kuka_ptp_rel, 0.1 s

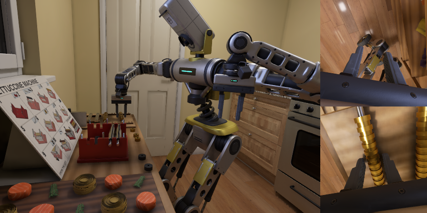R joints 85 85 -101 129 -100 78 -26, 306 -329 35, 0 0 -100, 95 -32 0, 33. L joints 122 100 -93 142 -70 111 -94, 220 340 197, 0 0 -100, 64 -77 0, 40. Torso joints 339. Base. Camera 709 703 341, -53 -82 -22, -84 54 5

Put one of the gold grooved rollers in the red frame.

R: PTP_REL {A1 -0.03, A2 -0.27, A3 -0.02, A4 -0.23, A5 0.04, A6 0.00, A7 0.02}
R: GRIP(0.3)
